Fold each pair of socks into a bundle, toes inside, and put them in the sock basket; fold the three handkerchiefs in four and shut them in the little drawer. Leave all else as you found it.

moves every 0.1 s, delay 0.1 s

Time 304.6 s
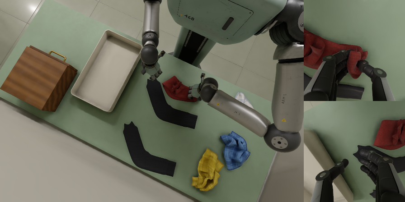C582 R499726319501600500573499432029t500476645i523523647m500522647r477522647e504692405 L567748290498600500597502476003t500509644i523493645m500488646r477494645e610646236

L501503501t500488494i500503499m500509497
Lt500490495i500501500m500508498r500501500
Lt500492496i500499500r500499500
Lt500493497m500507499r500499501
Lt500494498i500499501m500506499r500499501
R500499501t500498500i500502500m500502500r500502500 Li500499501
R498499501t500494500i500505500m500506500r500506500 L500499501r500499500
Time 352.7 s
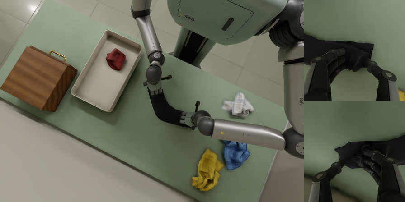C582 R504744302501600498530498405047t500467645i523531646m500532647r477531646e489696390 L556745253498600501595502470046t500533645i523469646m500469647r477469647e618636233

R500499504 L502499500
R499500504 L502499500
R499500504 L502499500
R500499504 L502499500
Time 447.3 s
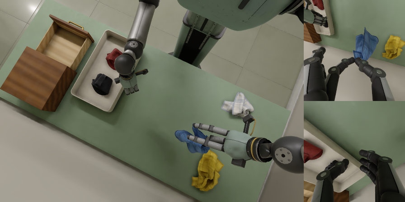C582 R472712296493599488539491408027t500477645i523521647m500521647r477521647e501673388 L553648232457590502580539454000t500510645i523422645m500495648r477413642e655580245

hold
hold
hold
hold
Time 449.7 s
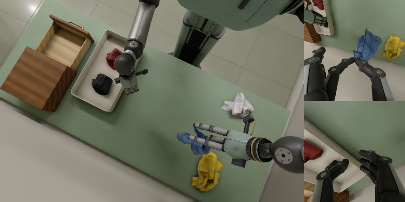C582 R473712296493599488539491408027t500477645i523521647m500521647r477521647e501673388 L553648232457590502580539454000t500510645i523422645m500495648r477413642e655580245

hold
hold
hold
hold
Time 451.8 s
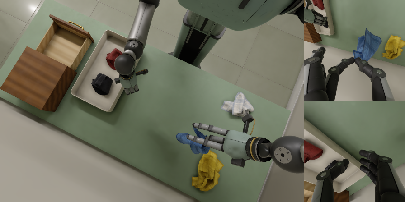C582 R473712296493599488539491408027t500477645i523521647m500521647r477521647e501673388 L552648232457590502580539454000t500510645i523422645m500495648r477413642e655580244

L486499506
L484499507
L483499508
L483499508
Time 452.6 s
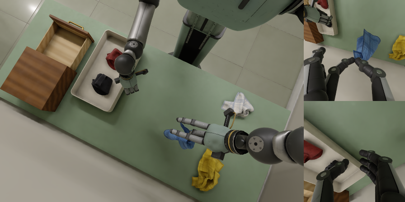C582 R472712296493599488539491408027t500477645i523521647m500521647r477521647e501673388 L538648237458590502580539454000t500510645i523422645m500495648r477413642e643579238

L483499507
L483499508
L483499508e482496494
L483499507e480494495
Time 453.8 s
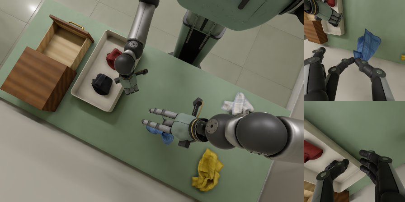C582 R472712296494599488539491408027t500477645i523521647m500521647r477521647e501673388 L516648244458591502580538454000t500510645i523422645m500495648r477413642e619576231

R501499501 L493499504
L497499503
hold
L500499501
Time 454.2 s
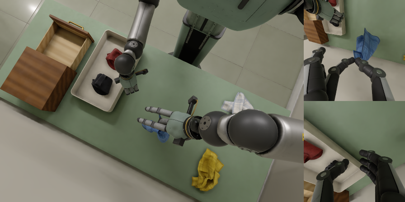C582 R472712296494599488539491408027t500477645i523521647m500521647r477521647e500673388 L513648245458591502580538454000t500510645i523422645m500495648r477413642e615576230

hold
hold
hold
R499499499499502501500
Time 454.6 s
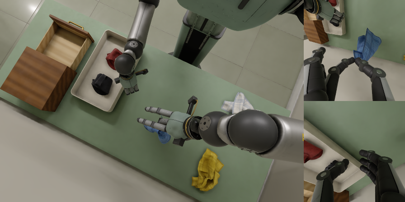C582 R472712296494599488539491408027t500477645i523521647m500521647r477521647e500673388 L513648245457590502580539454000t500510645i523422645m500495648r477413642e615576230

R498499497497503502500
R497499495496505502500
R496498493495507502500
R494497490493509503500
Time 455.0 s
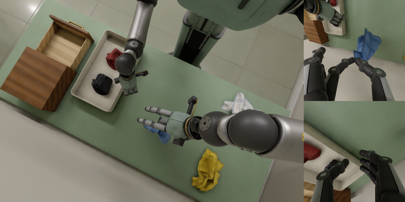C582 R471711294490598484533488406027t500477645i523521647m500521647r477521647e499672389 L513648245457590502580539454000t500510645i523422645m500495648r477413642e615576230

R494497488491510503500e490499503
R494496486489512503500e490498504
R495495484488513502500e487497505
R496494483486513501500e484497505
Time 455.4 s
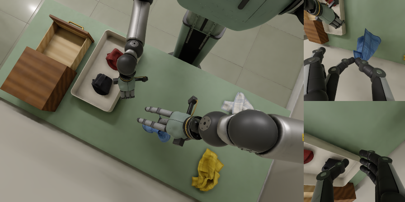C582 R468710287482595473518476405027t500477645i523521647m500521647r477521647e494672391 L513648245457590502580539454000t500510645i523422645m500495648r477413642e615576230

R498494482484514500500e483496506
R500492481483514498500e482495507
R502491482482514496500e482495507
R505491482481514493500e483494507
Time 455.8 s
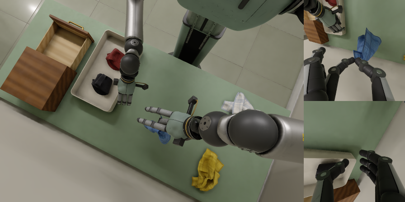C582 R467707278476586456498454411027t500477645i523521647m500521647r477521647e485669394 L513648245457590502580539454000t500510645i523422645m500495648r477413642e615576230

R508491483480513491500e482493507
R512490485480512488500e481492508
R515490487480511485500e480491508
R517491489482509483500e479490507
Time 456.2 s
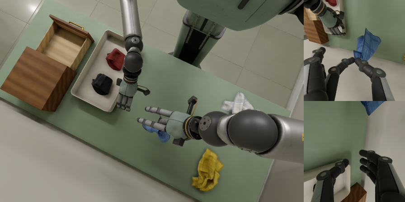C582 R471702270478574436473432432027t500477645i523521647m500521647r477521647e476666397 L513648245457590502580539454000t500510645i523422645m500495648r477413642e615576230

R519492492483508481500e478489507
R521492495484507479500e478488507
R523493499486505477500e478487507
R523494502488504476500e478486506
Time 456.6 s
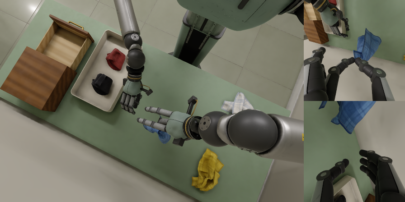C582 R480699266489561421446430454027t500477645i523521647m500521647r477521647e467661400 L513648245457590502580539454000t500510645i523422645m500495648r477413642e615576230

R523495505490503475500e479485506
R522495507492502475500e480486505
R522496510494501475500e481486504
R521496511496501476500e483487503
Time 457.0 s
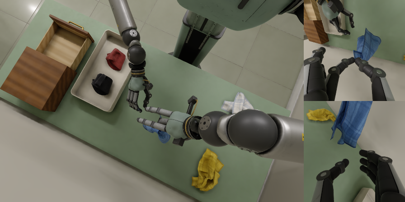C582 R490696268507549413421450465027t500477645i523521647m500521647r477521647e458655403 L513648245457590502580539454000t500510645i523422645m500495648r477413642e615576230

R519496512498500478500e486488503
R517497512499500479500e487488502
R515498512500500482500e488490501
R513498512501499484500e490491501
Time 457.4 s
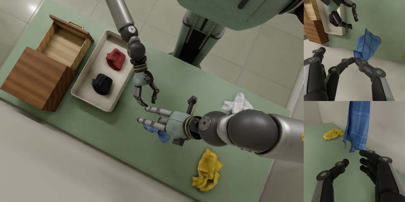C582 R499695273522542412408478467027t500477645i523521647m500521647r477521647e452650405 L513648245457590502580539454000t500510645i523422645m500495648r477413642e615576230

R510498510501499486500e492492501
R509498509501499489500e493494500
R507498507501499492500e495496500
R504498505501500495500e497497500
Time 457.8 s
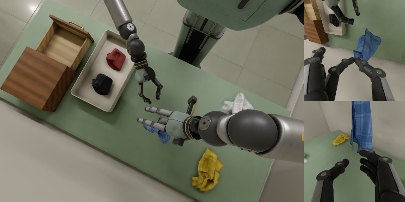C582 R503695277531538413406496465027t500477645i523521647m500521647r477521647e448646406 L513648246458591502580539454000t500510645i523422645m500495648r477413642e615576230

R502499502500500498500
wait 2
R501499501500500500500
hold
R501500500
R502500497
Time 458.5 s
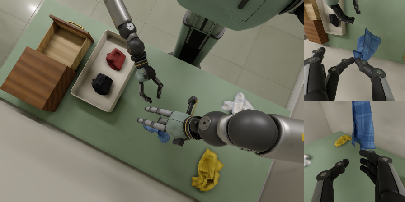C582 R504694278532538413406500465027t500477645i523521647m500521647r477521647e447645406 L513648245457590502580539454000t500510645i523422645m500495648r477413642e615576230

R503500493
R504500490
R505500488
R505501487
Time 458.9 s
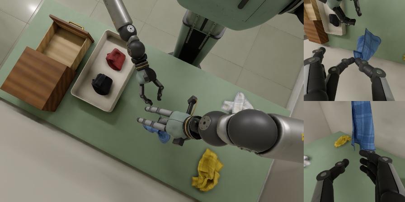C582 R504695275532538413406500465027t500477645i523521647m500521647r477521647e449648404 L513648246457590502580539454000t500510645i523422645m500495648r477413642e615576230

R505502487
R506502486
R506502486
R506502487
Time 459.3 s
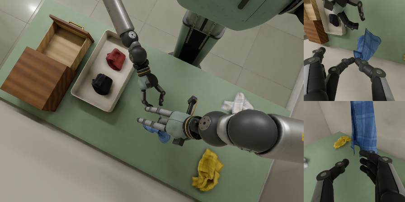C582 R506696269532538413406500465027t500477645i523521647m500521647r477521647e451652399 L513648245457590502580539454000t500510645i523422645m500495648r477413642e615576230

R505503487
R505504487
R505504488
R506504489
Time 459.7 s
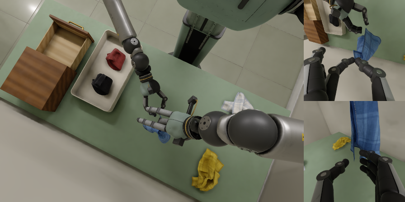C582 R508697262532538413406500465027t500477645i523521647m500521647r477521647e454656394 L513648245457590502580539454000t500510645i523422645m500495648r477413642e615576230

R505504491
R504503493
R502503496
hold
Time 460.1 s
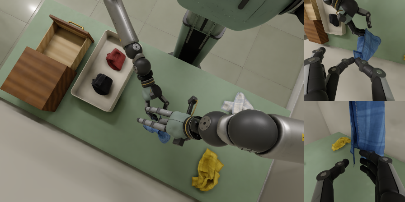C582 R510699258532538413406500465027t500477645i523521647m500521647r477521647e457659390 L513648245457590502580539454000t500510645i523422645m500495648r477413642e615576230

R501499501
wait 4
R501499501
hold
hold
Rt500517498m500490499
Rt500521494m500485495
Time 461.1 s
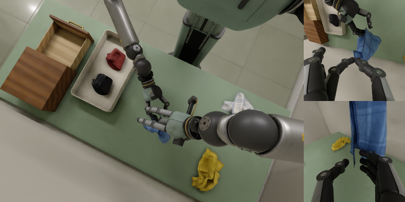C582 R511699257532538413406500465027t500477645i523521647m500521647r477521647e457660390 L513648245457590502580539454000t500510645i523422645m500495648r477413642e615576230

Rt500521493m500485494
Rt500516494m500485494
Rm500486494
hold
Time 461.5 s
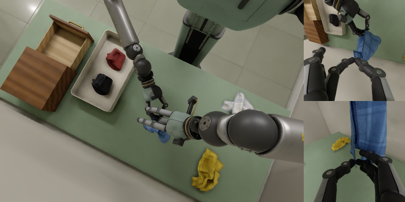C582 R511699257532538413406500465000t500494642i523521647m500511644r477521647e457660390 L513648245457590502580539454000t500510645i523422645m500495648r477413642e615576230

Rt500510495
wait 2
R499499502501499501500 L504499501500498500500
R497498504502498503500 L506500501501495500500
R496497505502498504500 L508500501502494500500
R496497506502498505500 L508501501502494500500
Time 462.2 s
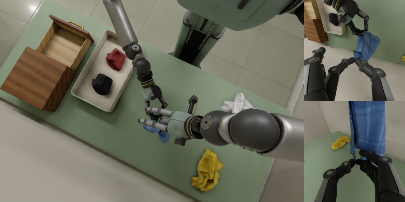C582 R510699258533540414407499464000t500494642i523521647m500511644r477521647e456659390 L514648245457590501582539457000t500510645i523422645m500495648r477413642e616577230

R496497506502497505500 L509501501502494501500
R496496507503497505500 L510501501502493501500
R495496507503497505500 L511502501502493501500
R495495506503496506500 L511503502502493500500
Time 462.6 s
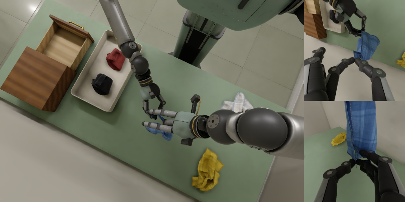C582 R508698260533545417409493460000t500494642i523521647m500511644r477521647e452656390 L518648245457590500585541467000t500510645i523422645m500495647r477413642e620578231

R494495506503496506500 L511503501502492500500
R494494507504496506500 L511503502502491501500
R494494507504496506500 L511504502503491501500
R494493507504496507500 L512505502503491501500e510500503
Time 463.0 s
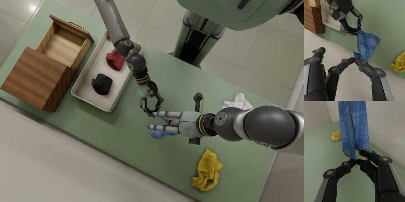C582 R505696263533552422412487454000t500494642i523521647m500511644r477521647e447652389 L522650245456590497588542479000t500510645i523422645m500495647r477413642e625579232

R495493507504496507500 L512505502503490500500e509501502
R494493507504496507500 L512505502502490501500e508504503
R495493507504496507500e487490491 L511507502502490501500
R495492507504496508500 L511507503503490501500
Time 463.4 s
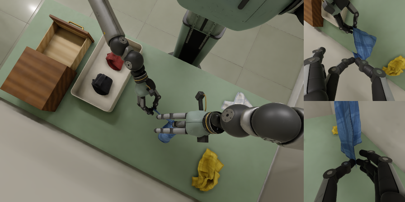C582 R503694266532560427416481448000t500494642i523521647m500511644r477521647e442649387 L527653246456590494590544494000t500510645i523422645m500495647r477413642e630581233

R495491507504496508500 L512508503503490501500
R497492507504495507500 L512509503503490500500
R496492506504495507500 L511509504503490500500
R496492506505496508500 L510510504503490501500
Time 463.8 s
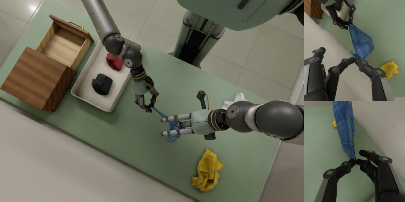C582 R500691269529568433422475442000t500494642i523521647m500511644r477521647e437644383 L532657247456589492589545510000t500510645i523422645m500495647r477413642e634583234

R497491506505496508500 L510511504503490501500
R498491506504495507500 L510510504503490501500
R498492505504495507500 L510511505503490501500
R498492505504496507500 L509512505503490501500
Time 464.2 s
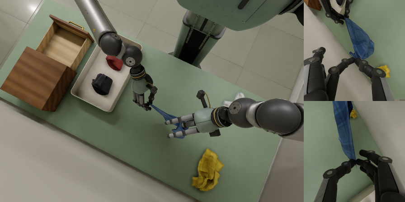C582 R499687271525575439430471435000t500494642i523521647m500511644r477521647e434642376 L536661248456589489586545525000t500510645i523422645m500495648r477413642e637586235

R499492505504496507500 L508511505502490501500
R499492504504496507500 L507511505502491501500
R499492504504496507500e496492471 L506511505503491500500
R499492504504496507500e495488470 L506511504503491500500
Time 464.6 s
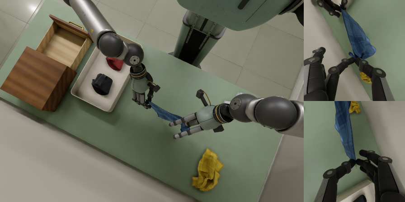C582 R498684273520581445437468429000t500494642i523521647m500511644r477521647e432640366 L540667250457589486580545539000t500510645i523422645m500495648r477413642e639589236

R500493503504497506500e496488470 L506511505502492501500
R500493503504497506500e498488471 L506510505502492501500
R501493503504497506500e498488472 L505510505502492500500
R501493503503497505500e498486474 L504509505502493500500
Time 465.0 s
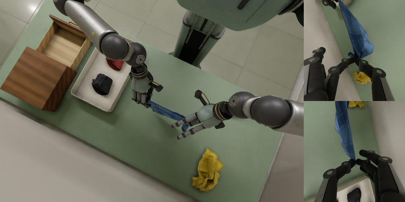C582 R497681274515586451444466424000t500494642i523521647m500511644r477521647e431635354 L542672251458590484574543551000t500510645i523422645m500495648r477413642e639592236

R502494503503497505500e495480474 L503509505502493501500
R501494503503497505500e494474474 L503508505502494501500
R500495502502497504500e495475480 L503507504501495500500
R500497502502498503500e496481485 L502506503501495500500
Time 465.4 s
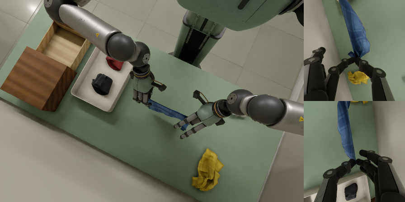C582 R498679275510589455450465421000t500494642i523521647m500511644r477521647e429626343 L543676253459590483568542560000t500510645i523422645m500495648r477413642e639595236

L501503503
R500498501
hold
L500499502
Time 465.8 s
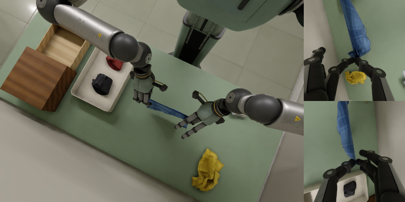C582 R497678276509590457452466419000t500494642i523521647m500511644r477521647e428621339 L544678253460590482565542564000t500510645i523422645m500495648r477413642e638596236

hold
hold
hold
R501499502 L501500501
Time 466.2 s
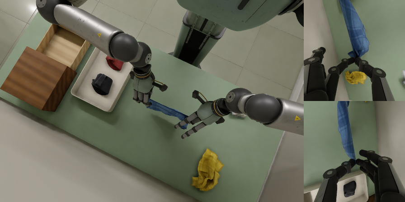C582 R497678275509590457452466419000t500494642i523521647m500511644r477521647e428621339 L544678253460590482565542563000t500510645i523422645m500495648r477413642e638596236

hold
hold
hold
hold
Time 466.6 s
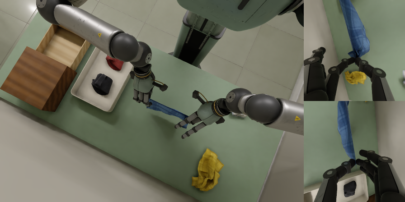C582 R498678276509590457452466419000t500494642i523521647m500511644r477521647e428621339 L544678253460590482565542563000t500510645i523422645m500495648r477413642e638596236

hold
hold
hold
hold
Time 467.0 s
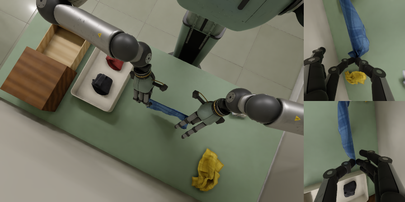C582 R498678276509590457452466419000t500494642i523521647m500511644r477521647e428621339 L544678253460590482565542563000t500510645i523422645m500495648r477413642e638596236

hold
hold
L500499501500497502500
R500500501499500501500 L500499501501494503500
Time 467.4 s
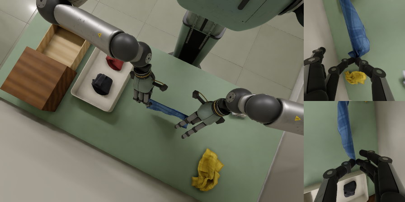C582 R498678276509590457452466419000t500494642i523521647m500511644r477521647e428621339 L544678253460590482565542563000t500510645i523422645m500495648r477413642e638596236

R500500501498500501500 L501500501502492504500
R500500501498500501500 L500501500503490506500
R500500501498500501500 L500501500503488507500
R501499500497500501500 L500500500503487507500
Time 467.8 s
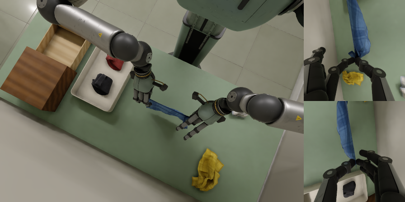C582 R497678275508589455453463420000t500494642i523521647m500511644r477521647e428622339 L544678253457588480554543572000t500510645i523422645m500495648r477413642e642598237

R500499500497501501500 L500500501503487507500
R500500500497501502500 L500500501503487507500
L500500500503487508500e511504507
R500500501498500501500 L500500500503487508500
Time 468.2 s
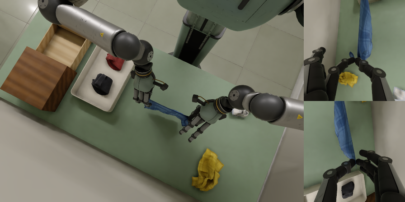C582 R497679275505587451453459422000t500494642i523521647m500511644r477521647e428623340 L544679253452584475534544583000t500510645i523422645m500495648r477413642e646601240

R499500500497501501500e497496503 L500500500503487507500
R499500500497501501500e497494501 L500501500504487507500
R499500500497500501500e498495501 L500501501503487508500
R500500501497500501500e497496502 L500500501503487508500
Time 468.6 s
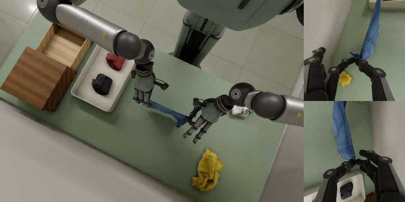C582 R497679274503585448453456424000t500494642i523521647m500511644r477521647e428621340 L544679252449580469512542590000t500510645i523422645m500495648r477413642e650603242

R500500501497500501500e499495501 L500500501503487507500
R500500500497500501500e499496501 L499500501503487507500
R500500500498501501500e499498499 L499501501504487507500
R500500500498501502500 L499500500505488507500
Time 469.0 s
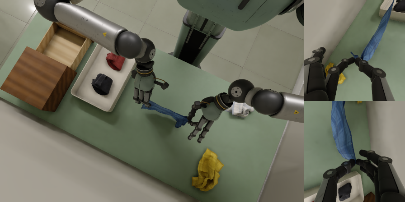C582 R497679274502583445454452426000t500494642i523521647m500511644r477521647e427620340 L543680252447576462489538592000t500510645i523422645m500494648r477413642e652607245

R500500500497500502500 L500500500505488507500
R500501501497500502500 L500500500505487507500
R500500501497501502500 L499500500505487507500
R500500500497501502500 L499500500505487507500
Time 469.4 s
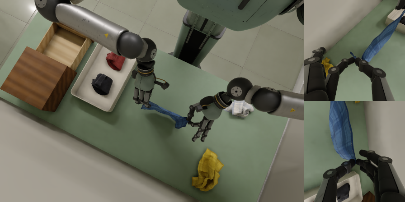C582 R496680273499581442454448428000t500494642i523521647m500511644r477521647e427621340 L543680251447574458468528590000t500510645i523422645m500494648r477413642e654610247

L499500500505488507500
R500500500498500502500 L499500501505488507500
R500500500497501502500 L499500501506487507500
R500500500497501502500 L499500500506487507500
